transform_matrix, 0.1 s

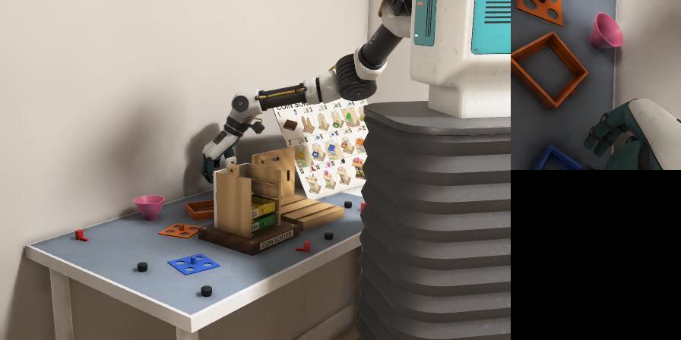R 377 -616 59, -9 -21 -97, 95 27 -14, 16, tips 14 31 125, 24 63 126, 6 63 126, -10 40 66, -22 39 60. Base. Camera 563 1087 516, -16 -96 -24, -99 17 -1
matrix: -0.291 0.953 -0.086 0.377 0.941 0.269 -0.207 -0.616 -0.174 -0.142 -0.974 0.059; gripper: 0.016; thumb: 0.014 0.031 0.125; index: 0.024 0.063 0.126; middle: 0.006 0.063 0.126; ring: -0.010 0.040 0.066; little: -0.022 0.039 0.060
base: 0.000 0.000 0.000

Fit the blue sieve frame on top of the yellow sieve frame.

matrix: -0.290 0.953 -0.082 0.377 0.940 0.268 -0.209 -0.618 -0.177 -0.138 -0.975 0.049; little: -0.021 0.039 0.060
